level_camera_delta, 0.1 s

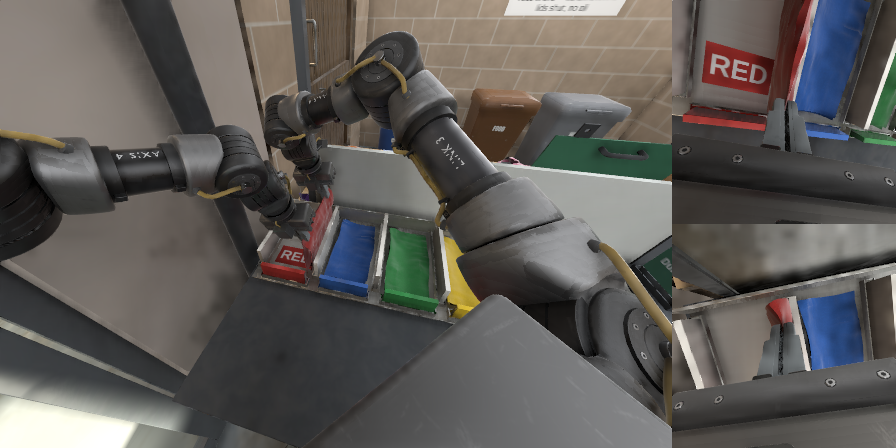R -35 420 592, 27 92 29, 95 -20 -24, 2. L -83 420 405, 26 92 28, 95 -20 -24, 2. Base. Head -32 43. Camera 564, 0 68 73, 100 0 0

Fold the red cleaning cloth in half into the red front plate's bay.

R500500500500500500498 L500500500500500500498 E501500
